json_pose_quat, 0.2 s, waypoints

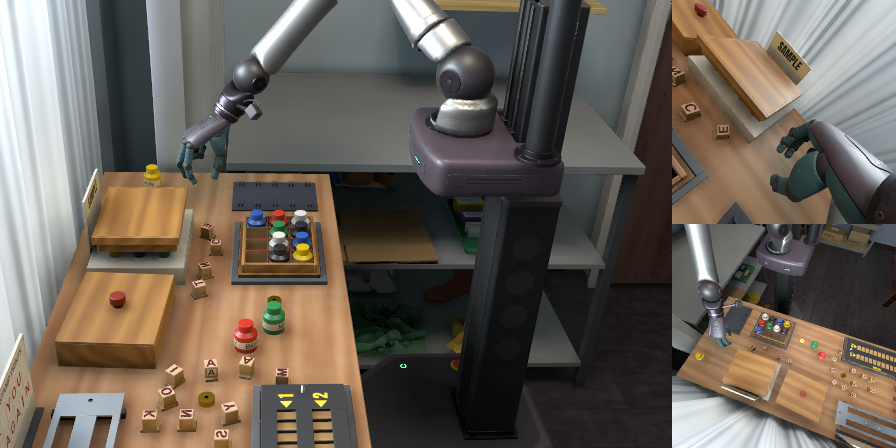R 589 -68 890, 0 1 -100, 95 32 0, 32, tips 15 23 124, 24 71 126, 6 71 126, -10 40 66, -21 39 60. Base. Camera 465 1538 1693, -9 -86 -50, -100 8 5
{"arm": {"position": [0.589, -0.068, 0.890], "rotation": [0.003, -0.582, -0.813, -0.004], "gripper": 0.032, "thumb": [0.015, 0.023, 0.124], "index": [0.024, 0.071, 0.126], "middle": [0.006, 0.071, 0.126], "ring": [-0.010, 0.040, 0.066], "little": [-0.021, 0.039, 0.060]}, "base": [0.000, 0.000, 0.000]}

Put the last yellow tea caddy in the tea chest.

{"arm": {"position": [0.648, -0.123, 0.890], "rotation": [0.003, -0.629, -0.778, -0.004], "gripper": 0.033, "thumb": [0.015, 0.024, 0.124], "ring": [-0.010, 0.039, 0.065]}, "base": [-0.001, 0.001, 0.000]}
